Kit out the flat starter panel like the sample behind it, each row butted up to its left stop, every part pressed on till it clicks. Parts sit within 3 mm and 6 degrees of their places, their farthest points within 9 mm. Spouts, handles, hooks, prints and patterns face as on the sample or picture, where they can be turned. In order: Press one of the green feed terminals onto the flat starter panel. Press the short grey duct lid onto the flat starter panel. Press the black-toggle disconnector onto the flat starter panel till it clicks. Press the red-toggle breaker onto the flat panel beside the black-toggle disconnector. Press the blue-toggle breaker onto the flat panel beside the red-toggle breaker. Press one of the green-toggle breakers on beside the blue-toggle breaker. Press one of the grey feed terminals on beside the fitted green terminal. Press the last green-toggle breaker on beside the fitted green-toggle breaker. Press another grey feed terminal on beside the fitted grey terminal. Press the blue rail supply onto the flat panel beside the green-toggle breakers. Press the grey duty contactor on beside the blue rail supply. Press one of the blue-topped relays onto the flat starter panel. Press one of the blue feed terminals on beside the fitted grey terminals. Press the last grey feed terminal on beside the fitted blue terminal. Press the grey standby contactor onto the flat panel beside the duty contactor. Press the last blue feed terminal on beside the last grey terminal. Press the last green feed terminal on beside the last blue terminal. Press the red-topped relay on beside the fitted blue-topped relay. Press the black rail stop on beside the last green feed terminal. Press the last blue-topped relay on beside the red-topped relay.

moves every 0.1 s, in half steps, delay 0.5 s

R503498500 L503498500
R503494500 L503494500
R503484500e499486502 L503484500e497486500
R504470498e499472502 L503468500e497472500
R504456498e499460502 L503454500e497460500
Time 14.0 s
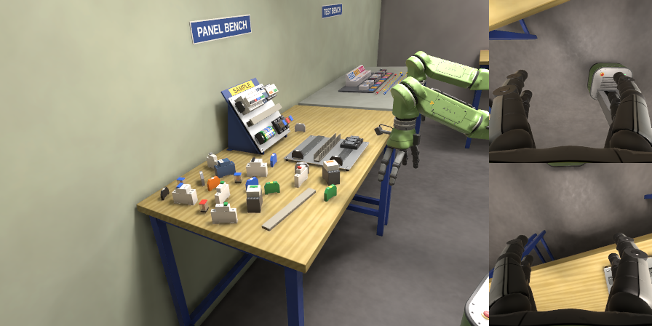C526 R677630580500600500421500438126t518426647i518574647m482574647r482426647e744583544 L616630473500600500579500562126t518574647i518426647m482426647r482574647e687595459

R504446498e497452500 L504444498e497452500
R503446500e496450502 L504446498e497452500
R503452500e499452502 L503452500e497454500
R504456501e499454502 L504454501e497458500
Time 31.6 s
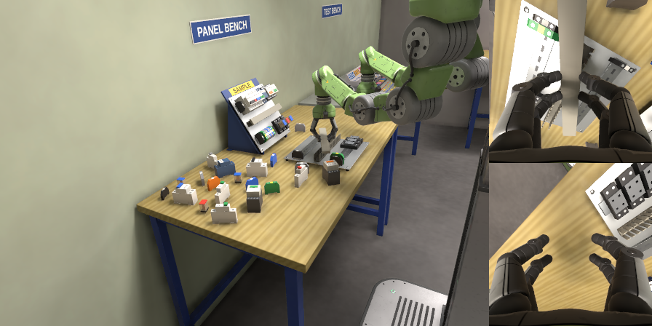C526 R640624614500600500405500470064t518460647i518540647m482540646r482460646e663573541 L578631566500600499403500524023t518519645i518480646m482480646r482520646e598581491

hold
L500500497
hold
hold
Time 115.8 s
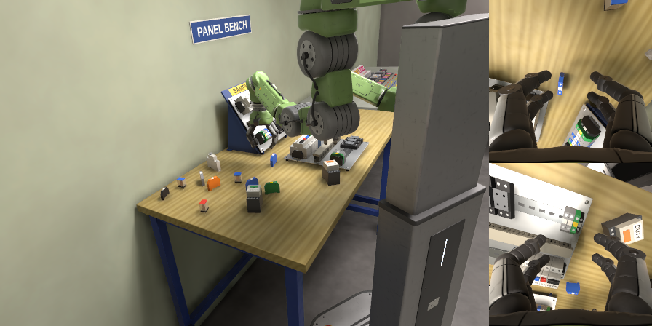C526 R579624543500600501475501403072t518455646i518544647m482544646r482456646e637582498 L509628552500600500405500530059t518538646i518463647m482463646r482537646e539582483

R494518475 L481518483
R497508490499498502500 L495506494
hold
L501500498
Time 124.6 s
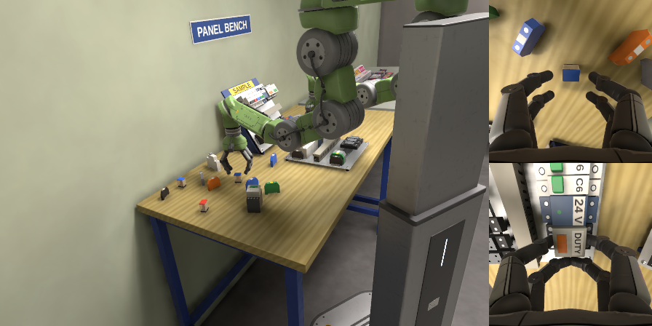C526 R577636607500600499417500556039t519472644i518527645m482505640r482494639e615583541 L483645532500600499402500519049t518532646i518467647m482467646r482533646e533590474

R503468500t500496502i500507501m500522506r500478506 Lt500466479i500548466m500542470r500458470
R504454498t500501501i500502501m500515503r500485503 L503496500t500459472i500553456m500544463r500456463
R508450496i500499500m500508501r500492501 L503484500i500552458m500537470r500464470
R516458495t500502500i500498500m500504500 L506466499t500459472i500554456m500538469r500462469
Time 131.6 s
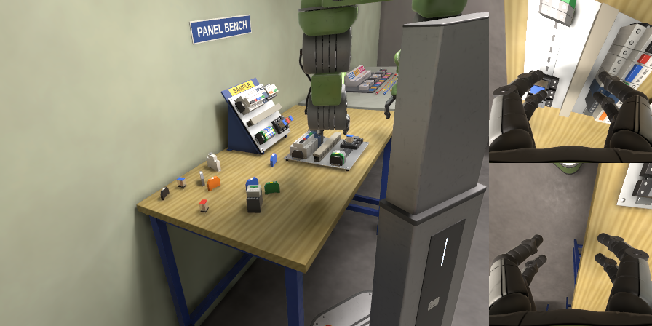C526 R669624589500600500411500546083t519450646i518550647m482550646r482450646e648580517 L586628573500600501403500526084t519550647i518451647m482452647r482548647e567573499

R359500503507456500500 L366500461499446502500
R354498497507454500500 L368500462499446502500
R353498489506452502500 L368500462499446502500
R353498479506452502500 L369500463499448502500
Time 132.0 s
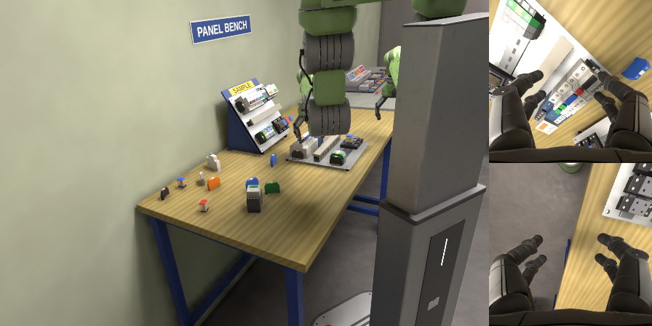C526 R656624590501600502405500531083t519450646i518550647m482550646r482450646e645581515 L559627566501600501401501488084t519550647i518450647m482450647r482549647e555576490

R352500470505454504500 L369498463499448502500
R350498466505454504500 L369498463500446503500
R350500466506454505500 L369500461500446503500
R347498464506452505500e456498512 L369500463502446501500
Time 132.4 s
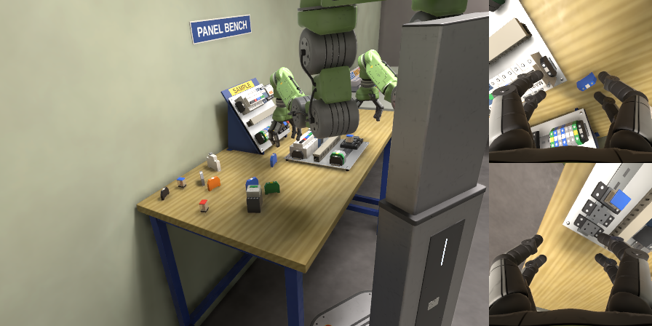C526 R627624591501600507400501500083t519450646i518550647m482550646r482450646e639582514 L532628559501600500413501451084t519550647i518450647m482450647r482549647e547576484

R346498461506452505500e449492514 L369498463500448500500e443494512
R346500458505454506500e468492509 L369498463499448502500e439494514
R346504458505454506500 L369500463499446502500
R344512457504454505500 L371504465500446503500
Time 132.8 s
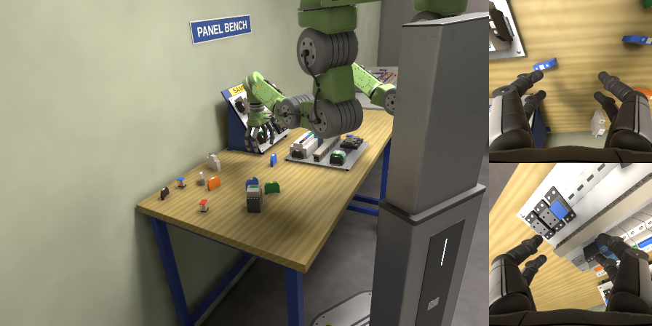C526 R596624586498599510406501467083t519450646i518550647m482550646r482450646e632584514 L505628552500600500437500422084t519550647i518450647m482450647r482549647e539575482

R344524454504452505500 L374514464500448503500
R351540455502454507500 L380526466500452503500
R363550456501458508500 L392536470500456503500
R391550462501468508500 L415538476500464503500
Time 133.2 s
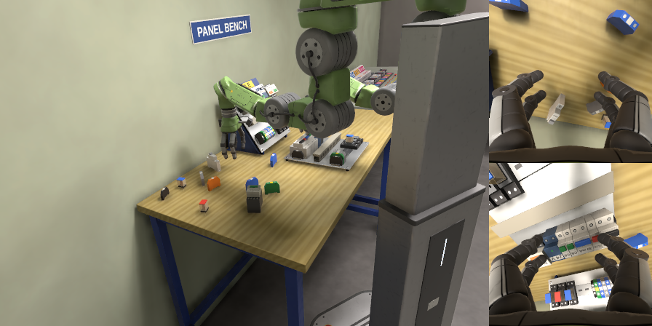C526 R564624578491599512421501438083t519450646i518550647m482550646r482450646e623583516 L478628545501600500470500405084t519550647i518450647m482450647r482549647e528573484

R421540472502476507500 L441534482500474503500
R457526484502486504500 L469522491500484503500
R480512493502492504500 L490512497
L498502499500498503500
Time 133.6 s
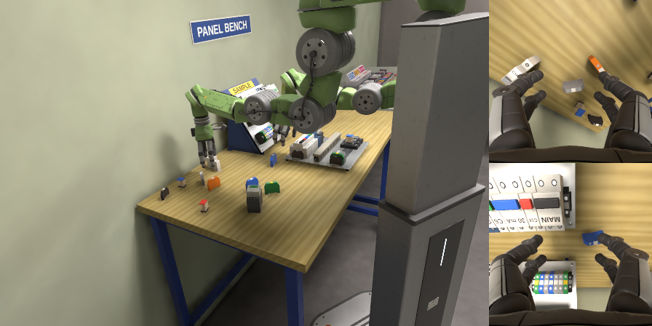C526 R533631569486599510445501416083t519450646i518550647m482550646r482450646e607581519 L452632538501600500506500400084t519550647i518450647m482450647r482549647e513570487

hold
hold
R503500500
hold
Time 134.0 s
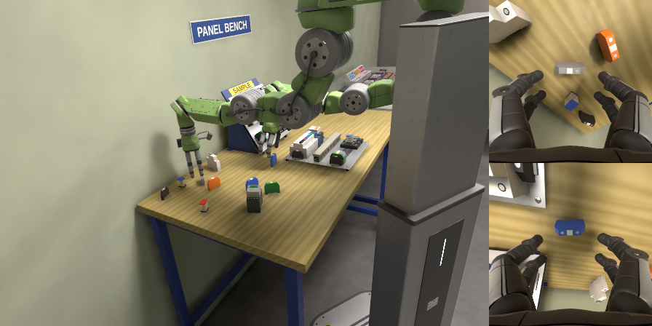C526 R517639564483598509459501409083t519450646i518550647m482550646r482450646e596581520 L440639535501600500523500403084t519550647i518450647m482450647r482549647e503568489

hold
hold
hold
R506498499 L507496500
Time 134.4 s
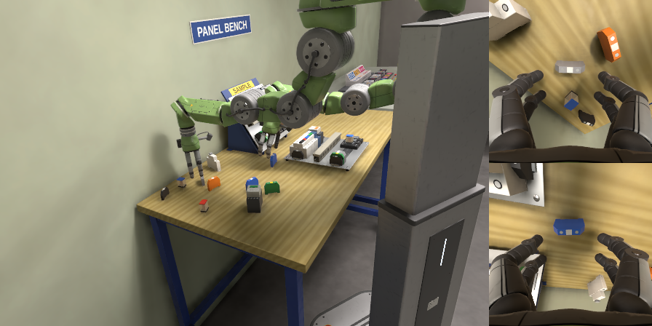C526 R517639564481598509460501409083t519450646i518550647m482550646r482450646e596581520 L440639535500600500523500403084t519550647i518450647m482450647r482549647e502568489

R507498500 L509496502
R507498500
hold
L504498498
hold
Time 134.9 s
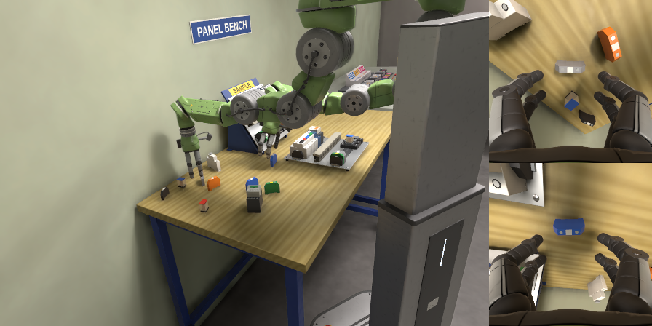C526 R517639564481598509459501409083t519450646i518550647m482550646r482450646e596581520 L440639535500600500523500403084t519550647i518450647m482450647r482549647e502568489

R503506500t500505500i500497500m500496500r500504500
R504532498499502502500t500511500i500491500m500490500r500510500
R506554499t500513500i500488500m500487500r500513500
R506548499i500488500m500487500r500513500
R503526500500500500500t500510500i500488500m500488500r500512500
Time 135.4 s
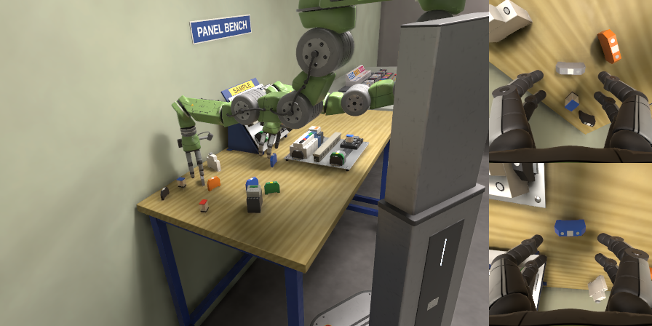C526 R518639565481598509459501409083t519450646i518550647m482550646r482450646e597581520 L440639535500600500523500403084t519550647i518450647m482450647r482549647e503569489

Rt500511500i500488500m500488500r500512500
Rt500504500i500496500m500488500r500512500
Rt500510498i500484497m500487497r500513497
Rt500527490i500458483m500467485r500533485
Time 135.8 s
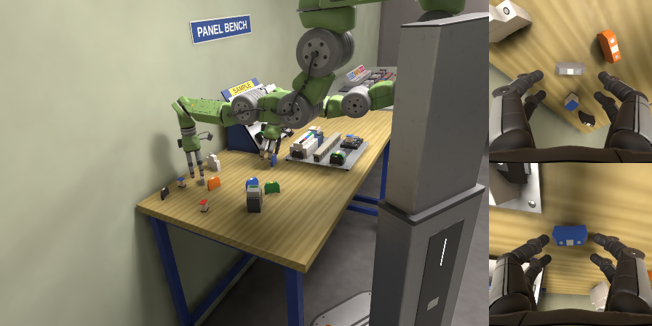C526 R518646565481598508459500409062t519462646i518540647m482539646r482461646e597583520 L440639535500600500523500403084t519550647i518450647m482450647r482549647e503569489

Rt500542479i500441465m500453468r500547468
R503496500t500545477i500439461m500461471r500539471
R503486500t500548474i500436457m500468477r500532477
R506468499500502500500t500547475m500468478r500531478
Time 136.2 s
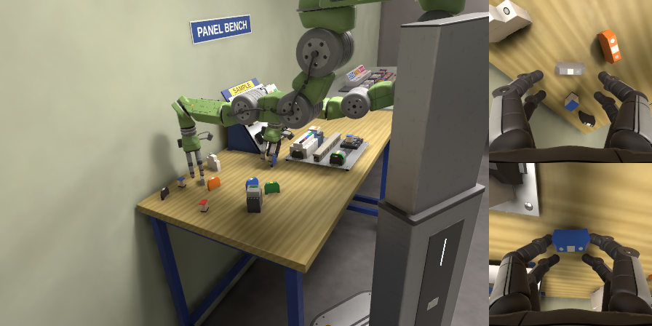C526 R518648565481598509459500409052t519467647i518535647m482525646r482475646e597584520 L441639535500600500523500403084t519550647i518450647m482450647r482549647e503569489

R516436499500510500500
R531410499500520500500m500468476r500532476
R557398501500538500500
R584406501498558499500
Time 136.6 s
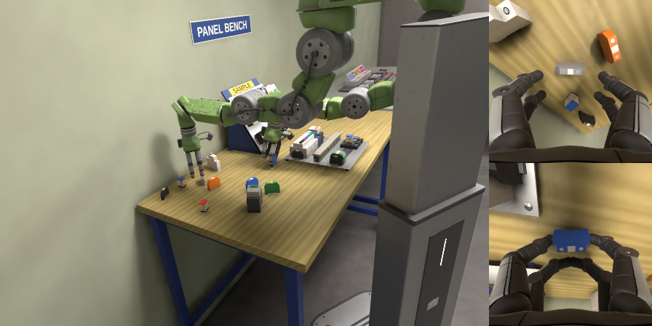C526 R518648565481598508459500409048t519469646i518534646m482505637r482495637e597584520 L440639535500600500523500403084t519550647i518450647m482450647r482549647e503569489

R612434498498576499500
R633464493498590499500
R648488487497598498500
R655496482497600498500
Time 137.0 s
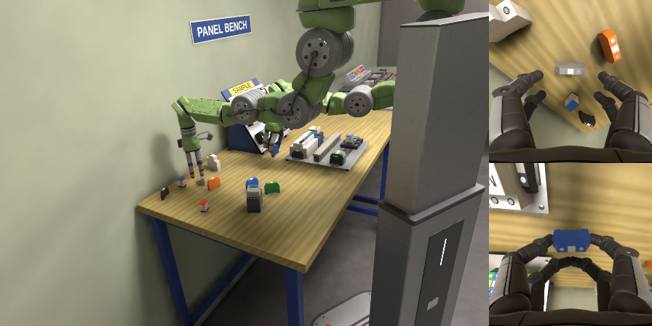C526 R522634565482598511450500413048t519470646i518534646m482504638r482495638e599582519 L440639535500600500523500403084t519550647i518450647m482450647r482549647e503569489

R657502476498600496500
R651502469498598496500
R639502465498592496500e574500453
R621508466500580497500e564498456
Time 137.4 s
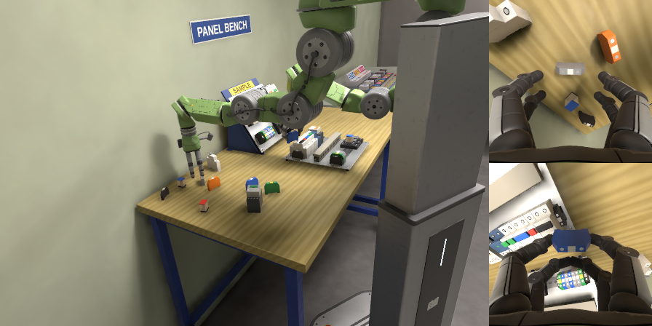C526 R545623564489598518412499452048t519470646i518534646m482504638r482495638e612584514 L441639535500600500523500403084t519550647i518450647m482450647r482549647e503569489

R591526473500560497500e549504462
R563542480497542498500e533518473 Le499500502
R534542488497524498500
R518530493
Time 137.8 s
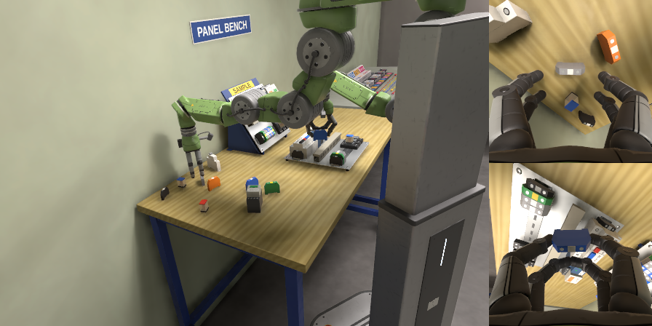C526 R576622559502598520402499519048t519470646i518534646m482504638r482495638e629588504 L441639535500600500523500403084t519550647i518450647m482450647r482549647e503569489

R507514498501502498500
hold
hold
hold
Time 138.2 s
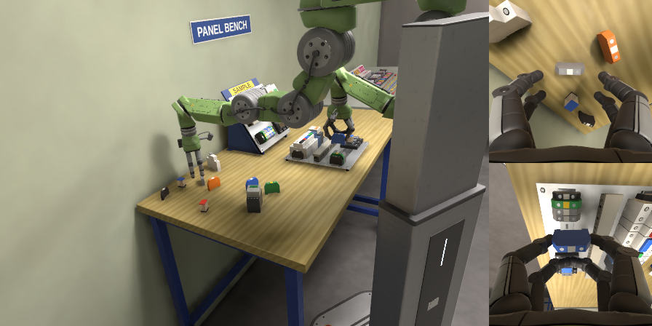C526 R592628554510598516416499555048t519470646i518534646m482504638r482495638e641590495 L441639535500600500523500403084t519550647i518450647m482450647r482549647e502568489

hold
hold
hold
hold
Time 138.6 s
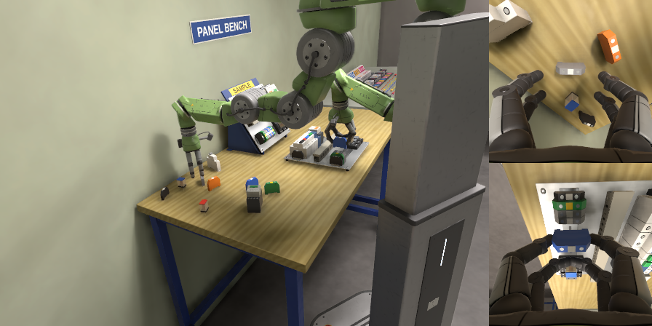C526 R593631553511598516417500556048t519470646i518534646m482504638r482495638e642592494 L441639535500600500523500403084t519550647i518450647m482450647r482549647e503568489

R501500498
R501502498
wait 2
R503502500
R504520498
R502540497499500502500
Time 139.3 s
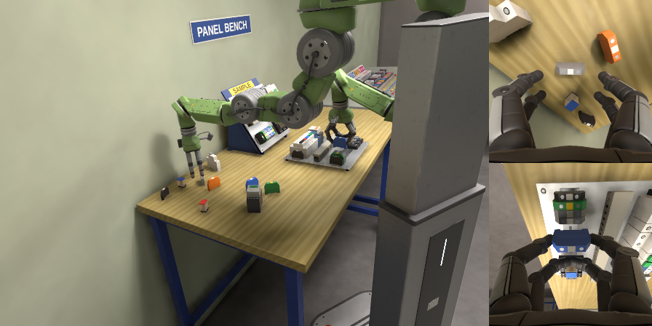C526 R593631553511598516417500556048t519470646i518534646m482504638r482495638e642592494 L441639535500600500523500403084t519550647i518450647m482450647r482549647e503568489

R502552497
R502550497
R502538497
R499524494
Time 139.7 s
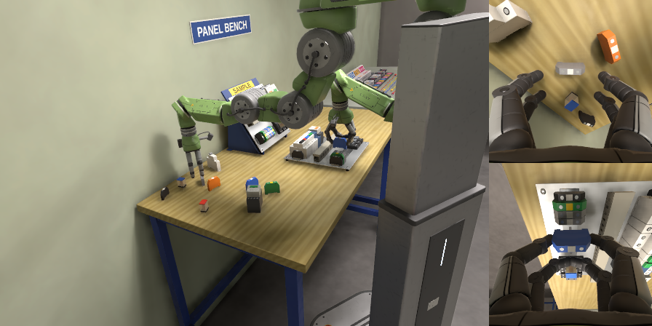C526 R593631553511598516417500556048t519470646i518534646m482504638r482495638e642592494 L441639535500600500523500403084t519550647i518450647m482450647r482549647e503568489

R501518496
R502518497
R501524498
R501530498i501436458
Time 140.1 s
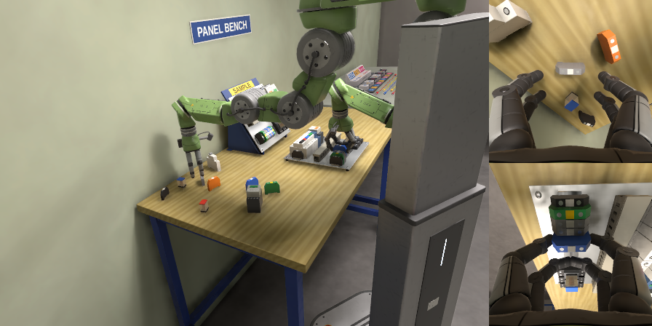C526 R593641553511598515417500556048t519470646i518534646m482504638r482495638e643597493 L441639535500600500523500403084t519550647i518450647m482450647r482549647e503568489

R504530498
Ri500438461
R505524496
hold
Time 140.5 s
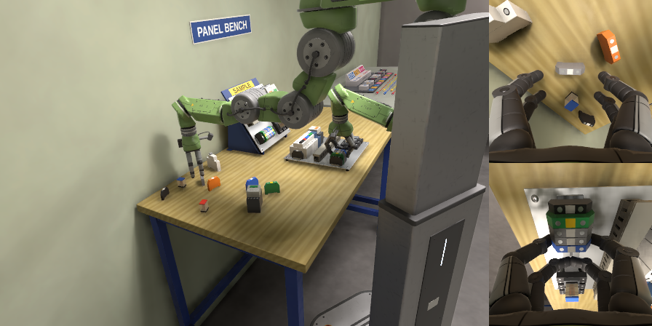C526 R593644553510598516417500556048t519470645i518534646m482504638r482495638e643598493 L441639535500600500523500403084t519550647i518450647m482450647r482549647e503568489

R505522496t500540485i500450476m500475483r500526483 L502504501t500497500i500503500m500502500r500498500
R505510496t500514497i500481496m500490495r500510495 L502532501t500491500i500508500m500508500r500492500
R505500496t500499500i500500501m500500501r500501500 L502560501t500488500i500512500m500511500r500489500
R504498495t500498500i500500501m500501500r500499500 L500556500i500512500m500512500r500488500
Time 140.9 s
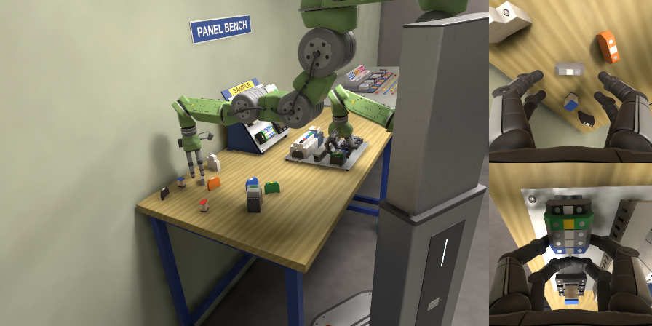C526 R593645553509598516417499556048t519467644i518531644m482504638r482495638e643599493 L441639535500600500523500403084t519550647i518450647m482450647r482549647e502568489

Rt500498500i500499500m500501499 L500528500t500494500i500512500m500512500r500488500
Rt500498500i500500499m500501499r500499499 L501506498t500492500i500512500m500512500r500488500
R505498496t500495501i500504500m500508502r500492502 L505500496t500488500i500512500m500512500r500488500
R504494498t500491501i500509500m500521505r500478505 Lt500492498i500511497m500511497r500489497
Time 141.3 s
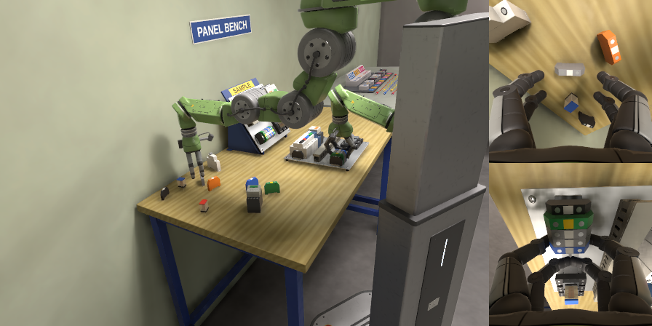C526 R593645553509598515417499556049t519467645i518532645m482505639r482495639e643599493 L441641535500600500523500403077t519546647i518453647m482453647r482547647e502569489

R503486500t500493501i500510501m500527506r500473506 Lt500475491i500537485m500532486r500468486
R502468501t500498501i500505501m500523504r500478504 Lt500460481i500557467m500547470r500453470
R502452501t500502501i500500501m500514502r500487502 L503496500t500454477i500560461m500543469r500457469
R502436507t500504500i500496500m500507501r500493501 L503484500500502500500t499453476i500562459m500531479r500469479
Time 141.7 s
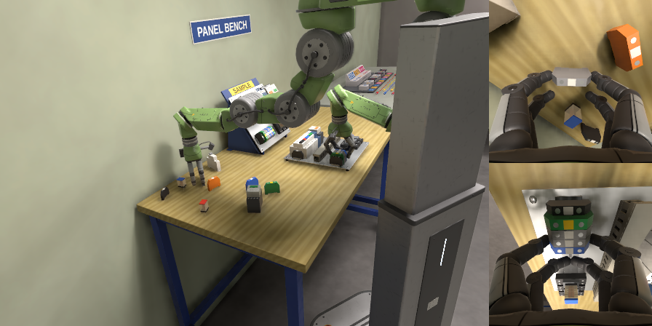C526 R592645553511598515417500556055t519464645i518534645m482507639r482493639e643599493 L440649535500600500523500403053t519536647i518467647m482467647r482532647e501571490

R502428511t500503500m500504501 L506468499t499452475i500563457m500532478r500468478
R500434523499502502500i500498500 L516438499500506500500e514494495
R497448533 L532414501500512500500m500532476r500468476
R498468549497504500500r500499500 L557418508500524500500
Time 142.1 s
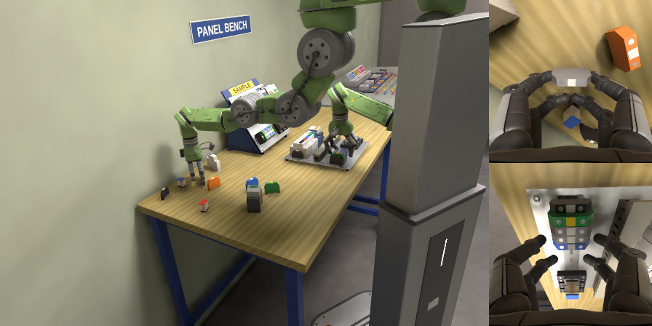C526 R593642552510598516417500556072t519456646i518544646m482532645r482468645e643598493 L441649535500600500523500403049t519533646i518468646m482495637r482505637e502571490

R498484562496504502500 L584444511500536500500
R503494572 L609470515498548499500
R513498578498504503500 L629488518498556499500
R530500576498504503500 L639498518498562499500
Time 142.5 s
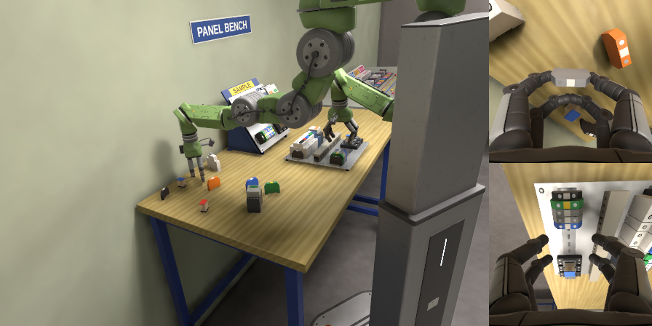C526 R592629555510598515417500556065t519460646i518540646m482539647r482461646e640591496 L441643535500600500521500402048t518532646i518468646m482495638r482504639e503571489

R544498571496504505500 L644500519498564499500
R559498558496504505500 L644498519498564499500
R572498547498504503500 L642498518500564497500
R579500535498504503500 L642500518500562497500
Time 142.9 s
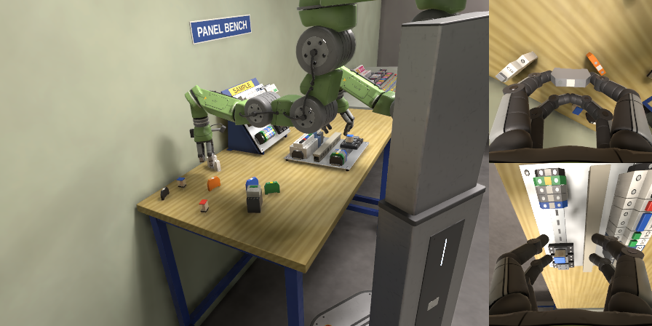C526 R592624567509599512419500558064t519460646i518540646m482540647r482460646e633588504 L456631537499600501498501400048t518532646i518468646m482495638r482504639e515572485

R584500529498504503500 L642500518500562497500
R586498523498504503500 L642500518500564497500
R587498518498506503500 L641500519500564497500
R588500514496506502500 L643500521498564499500
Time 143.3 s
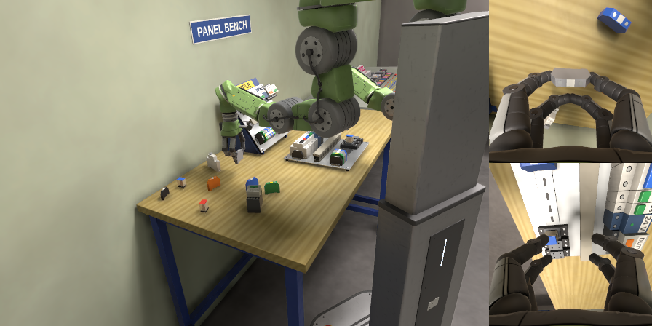C526 R600624582507599509421500561064t519460646i518540646m482540647r482460646e631587513 L485631541499600500456500410048t518532646i518468646m482495638r482504639e532576479

R588500509496504502500e520486503 L641500519498564499500e531514499
R588500507496504502500e520486503 L641502519500564497500e529514505
R586498505498504503500e518488506 L641502519500562497500
R582498505498504503500e518492509 L642500518500562497500
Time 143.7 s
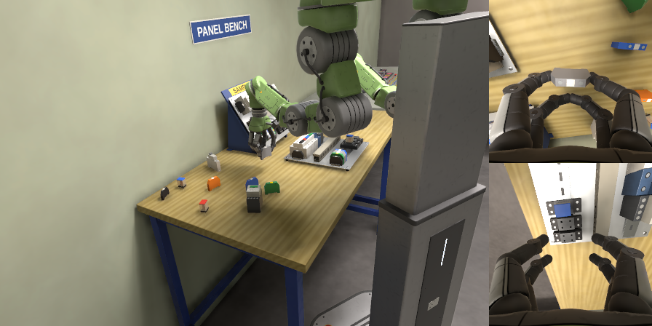C526 R617624588505600506422500563064t519460646i518540646m482540647r482460646e635587515 L513630545499600500422500437048t518532646i518468646m482495638r482504639e543578474

R576498503497504500500e517492511 L642498518501564498500
R564498501497504500500e514494511 L639500518501564498500t501453476i499563457r500468475
R552498502e514494511 L635500517500562497500i499563457
R537498501499502502500e510492510 L623500516500554497500i499563457
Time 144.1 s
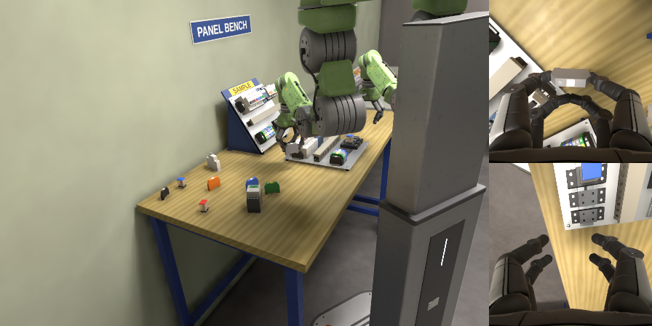C526 R635625591502600503425500566064t519460646i518540646m482540647r482460646e640585515 L542631549499600500403499477048t518532646i518468646m482495638r482504639e550580473

R524498501 L606498513501546498500i499563457
R512498497 L577498508501534498500
R505498496 L550500503500524497500
L523504500500512497500
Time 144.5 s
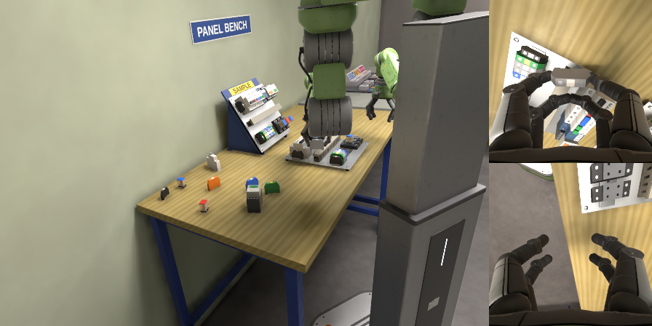C526 R650625592500600501426500568064t519460646i518540646m482540647r482460646e643583517 L570631553499600500402499521048t518532646i518468646m482495638r482504639e557581478

L508504499501504498500
L501504498
hold
hold
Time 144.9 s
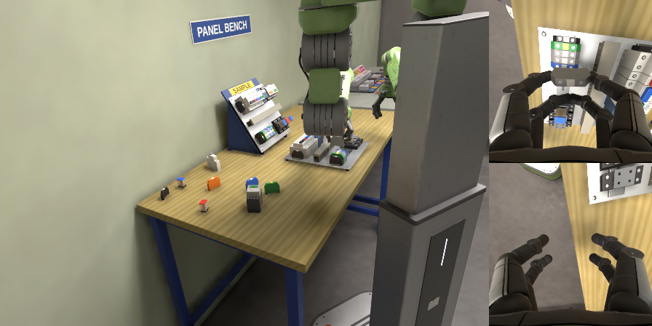C526 R656625592499600500427499568064t519460646i518540646m482540647r482460646e645582518 L592631556499600500414499552048t519532646i518468646m482495638r482504639e565580484

hold
hold
hold
L498498496
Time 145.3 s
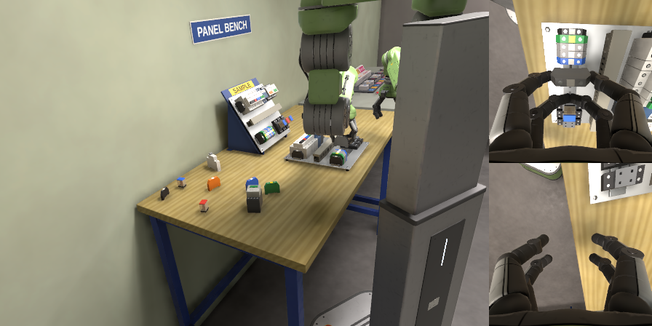C526 R656625592499600500427500568064t519460646i518540646m482540647r482460646e645582518 L595632556500600500417500556048t519532646i518468646m482495638r482504639e566580485

R495496496 L495498496
L494500495
hold
R498498496
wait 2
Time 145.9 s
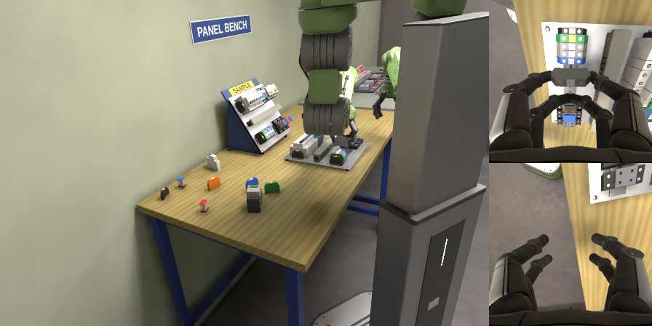C526 R657625592499600500427500568064t519460646i518540646m482540647r482460646e645582518 L595632556500600500417500556048t519532646i518468646m482495638r482504639e566580485

L501520498500502500500
L501542498
L500556500
L498552499
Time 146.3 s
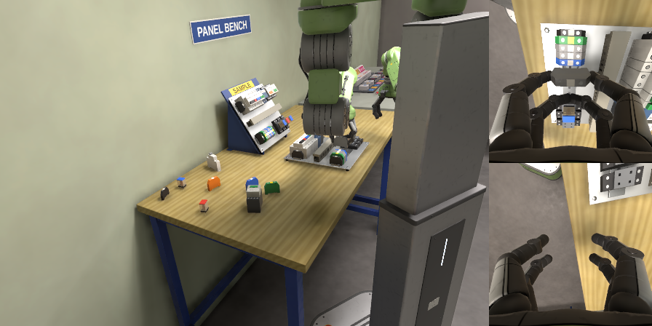C526 R656624592499600500427500568064t519460646i518540646m482540647r482460646e645582518 L595632556500600500417500556048t519532646i518468646m482495638r482504639e566580485

L496540495
L496524492
L498518493
L499520494
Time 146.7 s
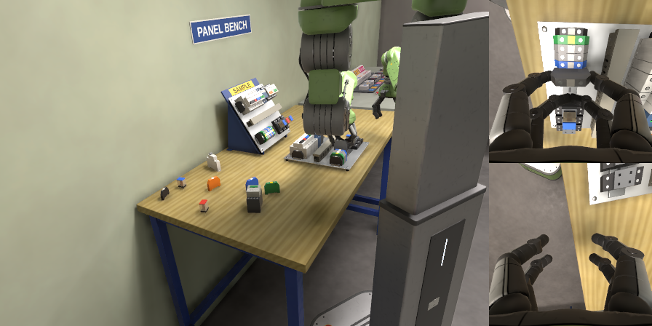C526 R656624592499600500427500568064t519460646i518540646m482540647r482460646e645582518 L595638556500600500418500557048t519532646i518468646m482495638r482504639e566582485

L498522496
L496528495
L496528495
Lt499453476i500563459
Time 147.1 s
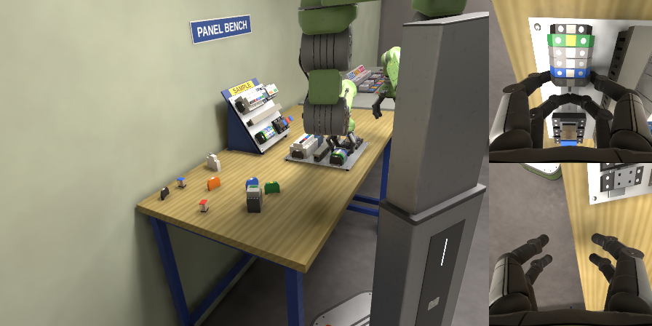C526 R656624592499600500427500568064t519460646i518540646m482540647r482460646e645582518 L595645556500600500418500557048t519532646i518468646m482495638r482504639e565586484

hold
hold
L498512493t500474492i500538487m500518489r500482489
L498500493t501500500i500501501m500501500r500499500
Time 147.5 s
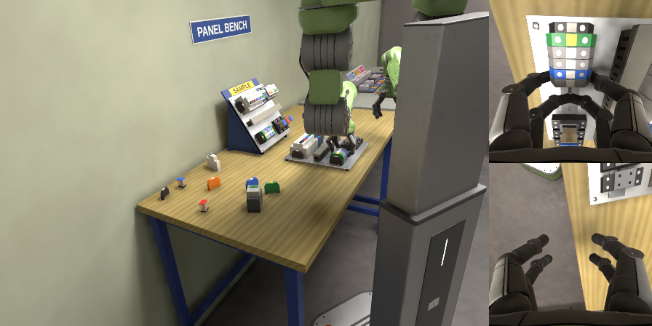C526 R656624591499600500427499568064t519460646i518540646m482540647r482460646e645582518 L595646556500600501418500557048t519531645i518467645m482495638r482504639e565586485

L496498495t500501500i500500501m500499500r500501500
Lt500501500i500499500
L498500493t500501500i500499500m500499500r500501500
L499496494t500502500m500499500r500501500
L498474496t500509500i500493500m500484504r500516504
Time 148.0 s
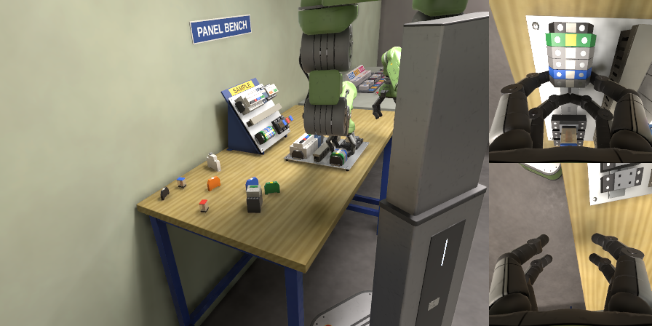C526 R656624591499600500427499568064t519460646i518540646m482540647r482460646e645582518 L595646556500600500418500557049t519531645i518467645m482495639r482505639e566586485

L500452497t499512501i500491501m500473506r500527506
L501442498t499508501i500493500m500474505r500527505
L501444498t499501501i500499500m500482503r500518503
L500462497t500497500i500502500m500491501r500509501
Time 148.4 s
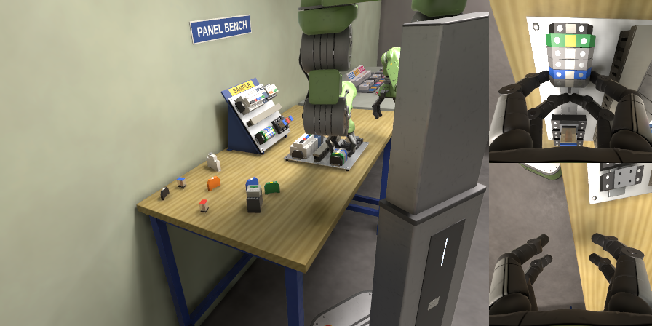C526 R656624592499600500427500568064t519460646i518540646m482540647r482460646e645582518 L594646556500600500418500557054t519534645i518463646m482493639r482507640e565586484

Lt500496501i500504501m500495501r500505501
Lt500497500i500503500
Li500502500
B500500501
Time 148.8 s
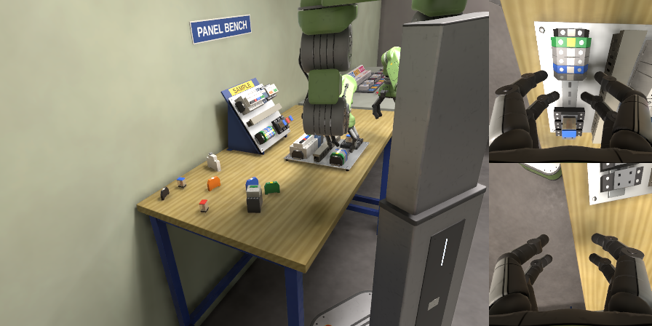C526 R656624592499600500427500568064t519460646i518540646m482540647r482460646e645582518 L594639556500600500418500557073t519545646i518456646m482470645r482530645e565583484

B498499510
B495498527
B492496546
B490494559
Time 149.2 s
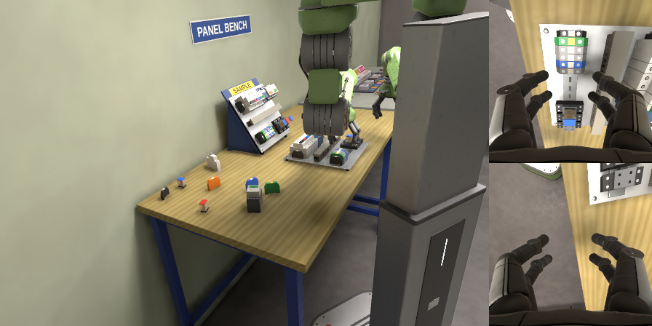C526 R656624592499600500427500568064t519460646i518540646m482540647r482460646e645582518 L595634556500600500418500557065t518541647i518459647m482461647r482539647e565581484

B489494563
L500498497 B490494559
B492496548
B494497532
